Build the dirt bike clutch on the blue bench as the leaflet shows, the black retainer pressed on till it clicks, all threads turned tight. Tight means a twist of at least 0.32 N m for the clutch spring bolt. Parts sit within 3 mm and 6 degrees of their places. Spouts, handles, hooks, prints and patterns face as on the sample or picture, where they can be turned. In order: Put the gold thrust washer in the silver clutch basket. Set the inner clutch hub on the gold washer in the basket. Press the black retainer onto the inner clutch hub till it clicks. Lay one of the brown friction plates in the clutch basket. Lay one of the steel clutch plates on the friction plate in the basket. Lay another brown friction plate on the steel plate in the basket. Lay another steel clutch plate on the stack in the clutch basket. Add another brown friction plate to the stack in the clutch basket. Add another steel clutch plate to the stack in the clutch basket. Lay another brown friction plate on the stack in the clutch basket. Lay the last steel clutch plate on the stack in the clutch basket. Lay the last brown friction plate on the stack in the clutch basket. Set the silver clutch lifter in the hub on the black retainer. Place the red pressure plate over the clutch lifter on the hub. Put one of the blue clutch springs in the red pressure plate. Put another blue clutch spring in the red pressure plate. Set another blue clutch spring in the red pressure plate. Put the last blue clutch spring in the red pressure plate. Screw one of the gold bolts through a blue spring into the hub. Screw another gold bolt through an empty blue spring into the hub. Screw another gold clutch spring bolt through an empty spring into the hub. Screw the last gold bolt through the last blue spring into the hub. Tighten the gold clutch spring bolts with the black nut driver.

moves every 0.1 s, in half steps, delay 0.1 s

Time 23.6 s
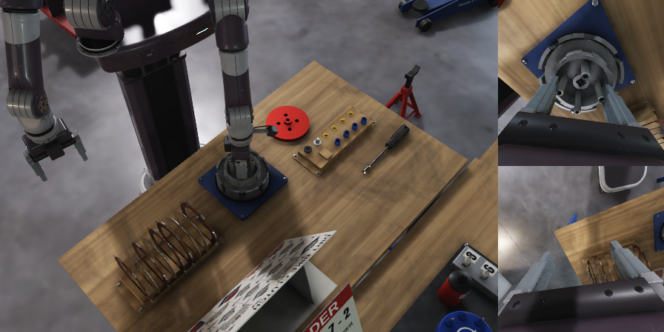C555 R384753430501600501582499557094e390644476 L488808467500600501500501400073e484689499

L499508502
L501508503497500501500
L501506503
L499506502
L499506502
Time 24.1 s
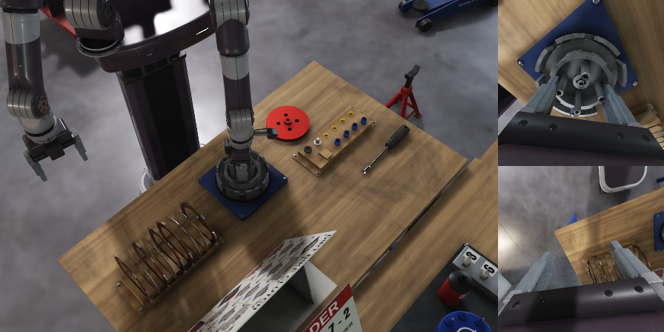C555 R384753430500600501582499557094e390644476 L488811467499600500500500400073e485692498

L499508502
L499506502
L499496502
hold
hold
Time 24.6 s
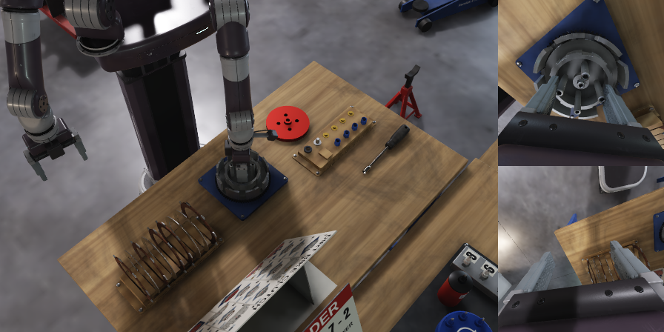C555 R384753430500600501582499557094e390644476 L488812467499600500500500400073e485693498

hold
hold
hold
L499498502500500500511
hold
hold
